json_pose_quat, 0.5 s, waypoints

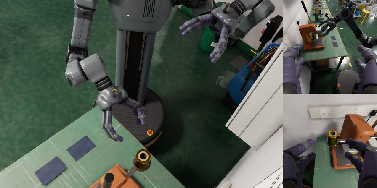R 671 -23 361, 62 54 -58, 66 -75 1, 90, tips 22 -55 176, 22 54 176, -22 55 176, -22 -54 176. L 367 228 538, 50 -68 -53, -81 -59 -1, 151, tips 22 88 176, 22 -88 176, -22 -88 176, -22 88 176. Camera 1161 -52 1257, -59 6 -80, -2 100 9
{"right": {"position": [0.671, -0.023, 0.361], "rotation": [0.159, -0.829, -0.317, -0.432], "gripper": 0.090, "thumb": [0.022, -0.055, 0.176], "index": [0.022, 0.054, 0.176], "middle": [-0.022, 0.055, 0.176], "ring": [-0.022, -0.054, 0.176]}, "left": {"position": [0.367, 0.228, 0.538], "rotation": [0.215, 0.778, -0.401, 0.432], "gripper": 0.151, "thumb": [0.022, 0.088, 0.176], "index": [0.022, -0.088, 0.176], "middle": [-0.022, -0.088, 0.176], "ring": [-0.022, 0.088, 0.176]}}

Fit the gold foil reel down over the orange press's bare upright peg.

{"right": {"position": [0.642, -0.037, 0.380], "rotation": [0.160, -0.830, -0.318, -0.429], "gripper": 0.098, "thumb": [0.022, -0.058, 0.176], "index": [0.022, 0.059, 0.176], "middle": [-0.022, 0.058, 0.176], "ring": [-0.022, -0.059, 0.176]}, "left": {"rotation": [0.214, 0.778, -0.401, 0.432]}}
